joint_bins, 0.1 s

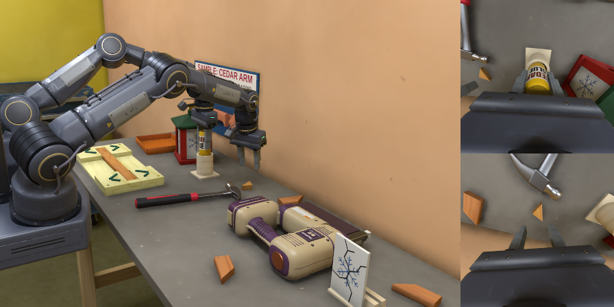R joints -13 67 -5 46 -13 60 -11, 694 -83 950, 18 9 -98, -43 90 0, 45. L joints -9 59 6 55 -26 72 22, 625 106 979, 0 0 -100, 0 100 0, 40. Torso joints 569. Base. Camera -51 -1170 1411, 50 81 -31, 85 -52 1

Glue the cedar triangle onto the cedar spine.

128 128 128 128 128 128 128 105 126 124 128 125 129 135 127 84 128 128 128 128
